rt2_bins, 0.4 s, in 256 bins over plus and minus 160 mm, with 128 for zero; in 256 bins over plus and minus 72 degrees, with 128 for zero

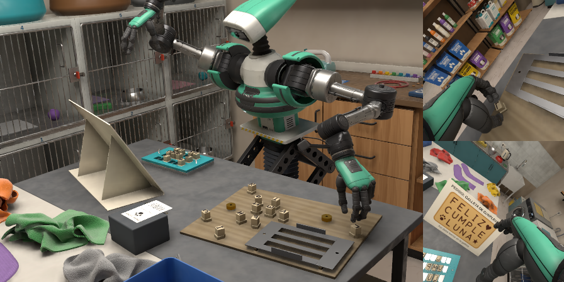R 479 -131 425, 0 0 -100, 100 0 0, 96, tips 15 -12 123, 21 106 124, 4 106 125, -13 107 122, -28 104 102. L 363 713 71, 0 -1 -100, -20 -98 1, 31, tips 15 -24 124, 23 -70 126, 7 -69 125, -10 -40 66, -21 -40 59. Base. Camera 1272 1498 667, -52 -80 -32, -83 56 -6

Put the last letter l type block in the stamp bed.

0 128 128 128 128 128 128 0 128 128 128 128 128 128 128 128 128 128 128 128 128 128 128 126 134 127 128 128 128 173 128 128 128 128 128 128 128 128 128 128 128 128 128 128 128 128 128 128
